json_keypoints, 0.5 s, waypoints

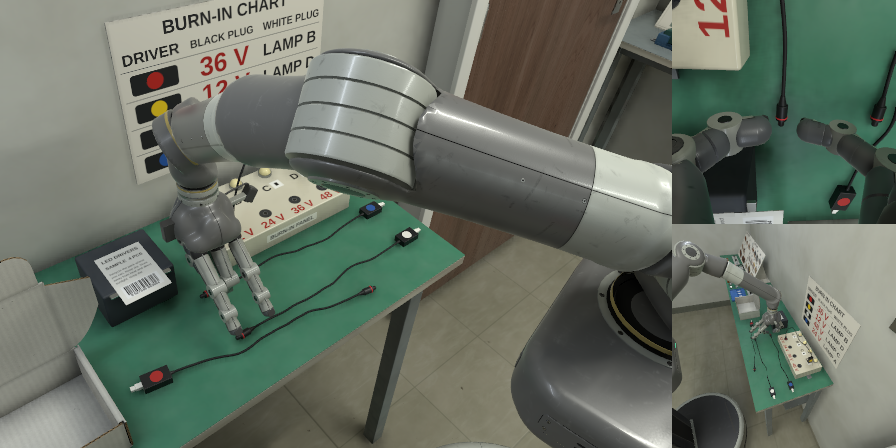R 651 159 39, -6 2 -100, -98 19 6, 20, tips 0 -23 158, 30 125 157, 0 21 160, -30 125 157. Base. Camera 137 560 754, 42 -61 -67, -78 -62 8
{"arm": {"points": [657.7, 157.5, 158.5, 670.7, 155.5, 37.5, 631.1, 163.2, 39.9], "thumb": [0.0, -22.7, 157.6], "index": [30.3, 124.8, 156.9], "middle": [0.0, 21.1, 160.5], "ring": [-30.3, 124.6, 156.8]}, "base": [0.0, 0.0, 0.000]}

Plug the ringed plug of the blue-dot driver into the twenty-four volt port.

{"arm": {"points": [653.5, 159.6, 124.6, 670.0, 156.7, 4.0, 629.3, 165.2, 5.4], "thumb": [0.0, -22.4, 157.6], "index": [30.3, 124.7, 157.0], "middle": [0.0, 21.6, 160.3], "ring": [-30.3, 124.3, 157.2]}, "base": [0.6, 0.0, 0.000]}
